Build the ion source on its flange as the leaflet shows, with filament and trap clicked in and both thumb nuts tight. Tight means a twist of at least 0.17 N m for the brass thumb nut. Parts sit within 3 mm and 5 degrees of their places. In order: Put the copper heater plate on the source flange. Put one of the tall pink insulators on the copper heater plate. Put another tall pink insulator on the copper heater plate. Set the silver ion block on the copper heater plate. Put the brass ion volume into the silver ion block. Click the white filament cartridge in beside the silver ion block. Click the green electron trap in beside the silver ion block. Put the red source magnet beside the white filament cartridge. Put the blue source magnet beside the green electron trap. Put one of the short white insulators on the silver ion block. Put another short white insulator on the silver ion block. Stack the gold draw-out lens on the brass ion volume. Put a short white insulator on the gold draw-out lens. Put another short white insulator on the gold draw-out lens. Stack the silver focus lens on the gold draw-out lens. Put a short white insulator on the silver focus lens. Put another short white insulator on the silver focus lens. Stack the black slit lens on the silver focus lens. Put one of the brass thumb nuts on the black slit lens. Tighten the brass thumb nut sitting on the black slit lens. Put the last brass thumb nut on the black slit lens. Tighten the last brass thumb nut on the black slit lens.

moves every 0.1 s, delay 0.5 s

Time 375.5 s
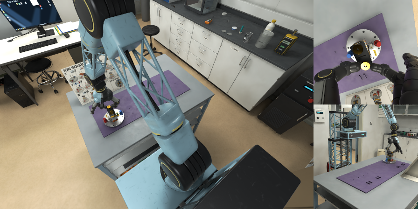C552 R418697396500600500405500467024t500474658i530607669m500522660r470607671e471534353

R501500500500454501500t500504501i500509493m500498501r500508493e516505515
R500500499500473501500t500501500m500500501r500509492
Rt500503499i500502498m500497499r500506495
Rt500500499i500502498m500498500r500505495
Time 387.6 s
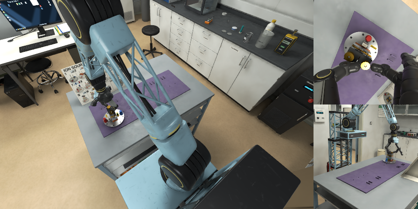C552 R419697396500600500411500546026t500473657i530611668m500523659r470612667e464534347

R500500500499443500500i500505495
R500500500500444500500
R500500498500444500500
R500500498500446500500t500501500m500499500
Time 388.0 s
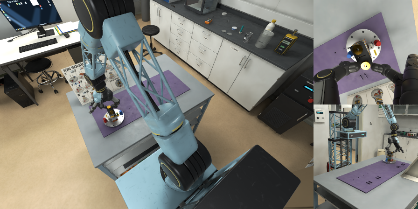C552 R419697396500600500405500470027t500473658i530619662m500524660r470623658e472534354

R500500500499462501500t500505500m500496500
R501500500499482501500t500501500
R500500500500496500500t500499500m500495500
R500500500500503500500t500501499i500500501m500498499
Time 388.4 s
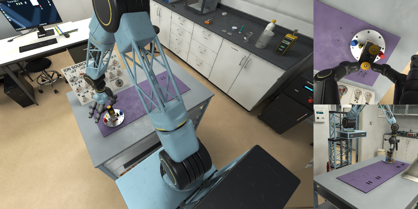C552 R418697396500600500456500410027t500473658i530624658m500524660r470624657e480536362

R500500500500520500500t500508497i500496504m500489495r500495504
R500500501500540500500t500514493i500493506m500482489r500493506
R499500500500553500500t500514493i500493506m500478487r500492506e477493478
R499500501500556500500t500514493i500492506m500479488r500492506
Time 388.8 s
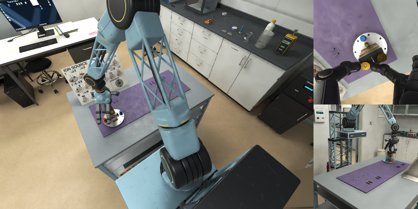C552 R418697395500600500500500400022t500475658i530624657m500521660r470624657e485537366

R500500501500557500500t500513494i500492506m500480489r500492506
R500500501500558500500t500512494i500492506m500481490r500492505
R499500501500558499500t500511495i500492505m500482491r500492505
R500500501500558499500t500510495i500492505m500484492r500492505
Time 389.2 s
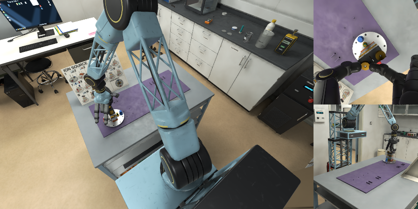C552 R418697396500600500465500406017t500478657i530620661m500518659r470619661e480536361

R501500501501559500500t500509495i500492505m500485492r500492505
R501500501501559500500t500508496i500493504m500487494r500492504
R501500501500545500500t500504498i500499501m500493497r500499500
R501500501500523500500t500499500i500504497m500499500r500505497
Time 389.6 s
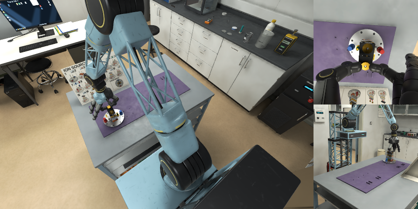C552 R418697396499600500408499461017t500478657i530611668m500518659r470609668e471534353

Rm500501500
Rt500499500
R500501500500484500500t500499500m500500499
R500501500500462500500t500498500m500501500
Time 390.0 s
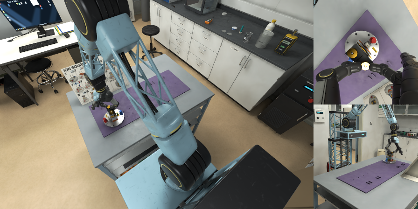C552 R419697396500600500409500541017t500478657i530602674m500518659r470600674e463533346

R500500500500446500500t500496500m500504500
R499500499500441500500t500496500
R498500498500440500500t500498500
R499500498500441500500i500507496r500507496
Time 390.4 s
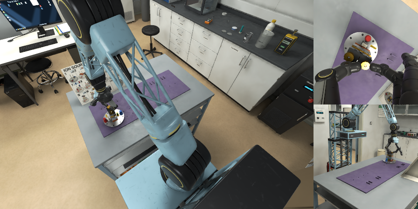C552 R419697396500600500413500550020t500476658i530606670m500520660r470605670e464533346

R500499499499442500500i500512492r500512493
R500500499499443500500i500513490r500513491e519504518
R501500500500444500500i500510492r500510492
R501501499500445500500i500507494
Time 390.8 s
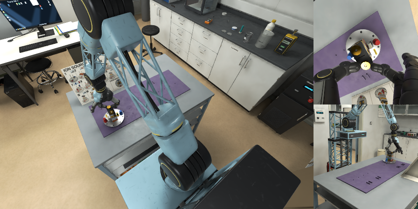C552 R418697396500600500402500479027t500473657i530606670m500523660r470606670e471534354

R501500500500454500500t500504500i500505496m500497500r500507494
R500500501500474501500t500505500m500496500
R500500500500491500500m500496500
R500500499500500500500t500504500m500496500
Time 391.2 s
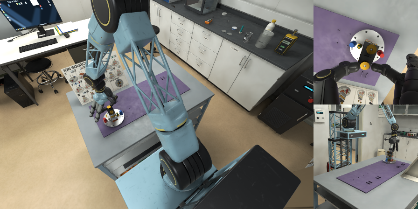C552 R418697395500600500449500414028t500473657i530618662m500524660r470618663e479536361

R500500500500512500500t500503498i500498502m500494497r500499500
R500500500500533500500t500508495i500493506m500485492r500496504
R499500500500549500500t500513492i500493506m500478486r500493506
R499500501500556500500t500512494i500492506m500480489r500492506
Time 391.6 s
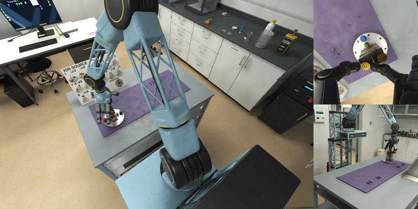C552 R418697396500600500500500400022t500476657i530625657m500521660r470623658e484537365

R500500501500557500500t500514494i500492506m500480489r500492506
R500500501500557500500t500513494i500492506m500480490r500492506
R500500501500558500500t500511495i500492505m500481491r500492505
R500500501500559500500t500510495i500492505m500483491r500492505
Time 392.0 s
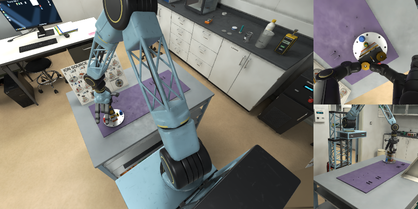C552 R418697396500600500472500404017t500478657i530621660m500518658r470622659e480536362

R501500501500559500500t500509495i500492505m500485492r500492505
R501500501501558499500t500508496i500492505m500487493r500492505
R501500501501552499500t500505498i500496502m500491496r500496502
R501501500500533500500t500501500i500503498m500498500r500502498
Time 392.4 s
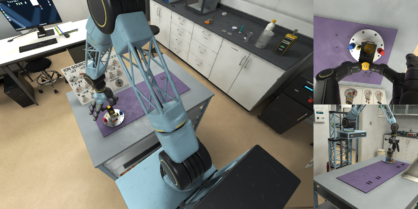C552 R419697396500600500411500454017t500478657i530611667m500518659r470612667e472534355

R501501500500513500500t500499500i500506497m500501500r500506496
R501501500500501500500t500499500i500505497m500501500r500505497
R500501500500498500500t500498500m500501500
Rt500498500m500501500
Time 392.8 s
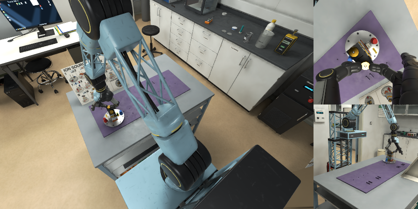C552 R419697396500600500409500541016t500478657i530601674m500518659r470601674e464533347

Rt500495500m500504500
R500501499500499500500m500504500
Rt500497500
Ri500509494r500509494
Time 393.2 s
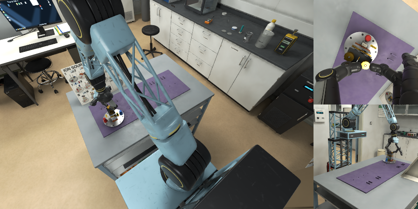C552 R419697397500600500414500551019t500477657i530606671m500520659r470606670e464533346

Rt500500501i500513491r500513491
R500499500500493500500i500513490r500513491
R499499500500473500500i500509493m500501501r500510492
R499500500500453500500i500506495r500506495e513500514
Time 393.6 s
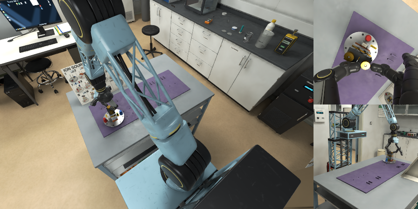C552 R419697396500600500414500550026t500473657i530607670m500523659r470606670e463533346

R500500500500443500500
R500500500500442500500r500502498
R500500500500442500500i500501499
R500500500500442500500
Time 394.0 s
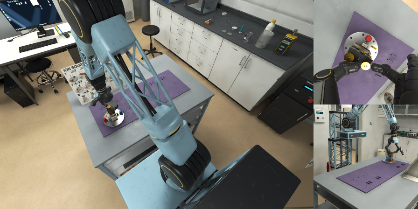C552 R419697396500600500410500544028t500473657i530619661m500524659r470620661e465533347

R500500499499442500500
R500500499499449500500t500503500m500497500
R500500500500468500500t500506500m500494500
Rt500509500
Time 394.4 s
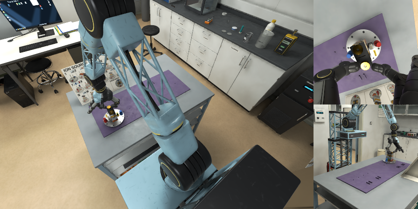C552 R418697396500600500405500468028t500473658i530624657m500525660r470624657e472534355

Rt500504500m500495500
R500500499500502500500t500499500m500498499
Rt500504497i500496504m500489494r500496504
Rt500510493i500493506m500480488r500493506
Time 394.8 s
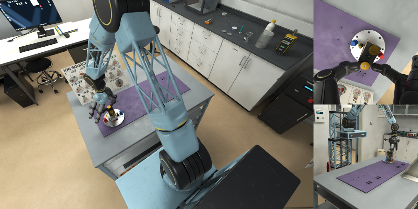C552 R418697396500600500453500411026t500474658i530624657m500523660r470624657e479536361

Rt500514492i500493506m500478486r500493506
R500500500500507500500i500492506m500479488r500492506
R500500500500527500500t500515492i500492506m500477487r500492506
R500500501500547500500i500492506r500492506
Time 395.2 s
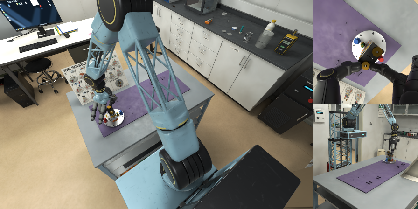C552 R418697396500600500457500410019t500477658i530624657m500520661r470624657e479536361

R500500501500558500500i500492505r500492505
R501500501500559500500i500492505r500492505
R501500501500559500500i500493504r500492505
R501500501501559500500i500493504r500492505e478498478
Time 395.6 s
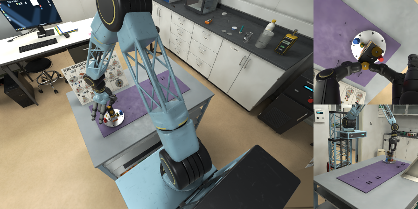C552 R418697396500600500450500413016t500478657i530616665m500517659r470616664e478535360

R501500501501559500500
R501500500500552500500i500496502r500497501
R501501500500531500500
R501501500500512500500t500510495m500484492
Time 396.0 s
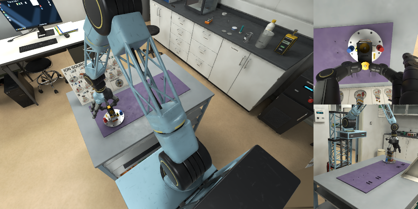C552 R418697396500600499401500484016t500478657i530605672m500518660r470605672e470534353

Rt500503498i500501500m500495498r500501500
R500502499t500500499m500499500
Rt500499500m500501500
Rt500499500
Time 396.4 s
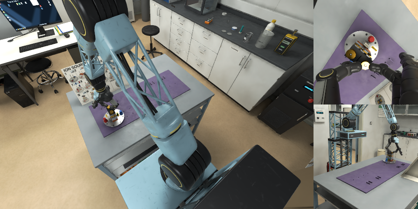C552 R419697397500600500412500547017t500478658i530600674m500518660r470599675e464533346

R499501498t500498500m500501500
Rt500496500m500503500
Rt500492501i500510494m500508500r500510494
Ri500513492m500508500r500514491
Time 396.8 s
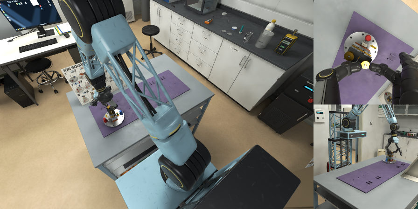C552 R419697397500600500414500551019t500477658i530601674m500519660r470600675e463533346

Rt500497500i500512492m500504500r500514491
R501500501t500501500i500510493r500513490
Ri500508493m500499500r500512491
R501491500i500509492
R500479499i500507494r500505496
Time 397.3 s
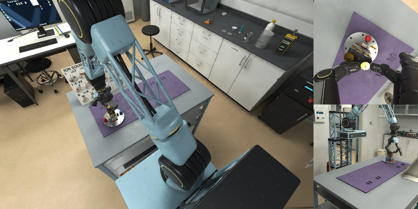C552 R419697396500600500414500551029t500472658i530606672m500525660r470605672e463534346

R505464494i500505495r500502498
R513456487t500499500i500503498m500501500r500501499
R521455479t500495500m500504500
R526459474t500492500m500508500r500503497
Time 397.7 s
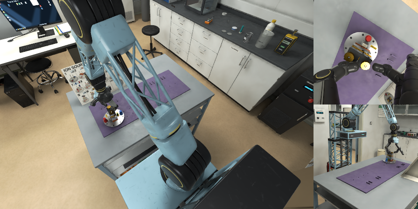C552 R419697396500600500414500550032t500471658i530618663m500527660r470621660e464533346

R523468476t500490505m500510505
R518476482t500489509m500510509
R510487489
R504495495
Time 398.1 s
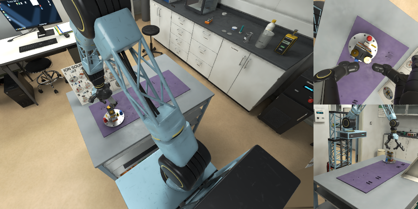C552 R423680392499600500414499550034t500470658i530626656m500528660r470622659e473522336

Rt500497503
R500500501t500500501
Rt500501499
hold
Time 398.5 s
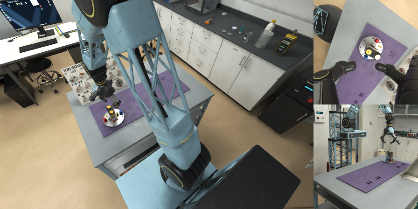C552 R430670384499600500414499550056t500460664i530624658m500539667r470622659e483514326

hold
hold
hold
hold
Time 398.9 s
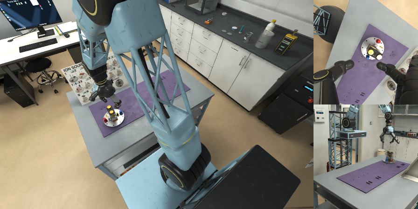C552 R431670384500600500414500550061t500456669i530624658m500540669r470622659e483514326

hold
hold
hold
hold
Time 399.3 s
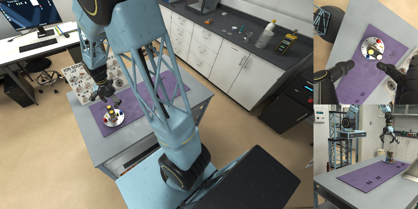C552 R431670384500600500414500550060t500457667i530624658m500540669r470622659e483514326

hold
hold
hold
hold
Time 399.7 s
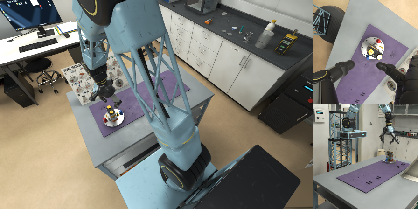C552 R431670384500600500414500550059t500457667i530624658m500540669r470622659e483514326

hold
hold
hold
hold
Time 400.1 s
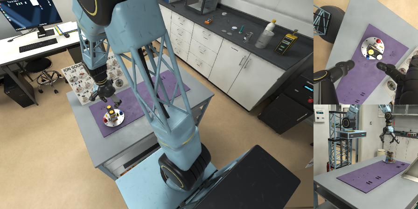C552 R431670384500600500414500550059t500457667i530624658m500540669r470622659e483514326

done
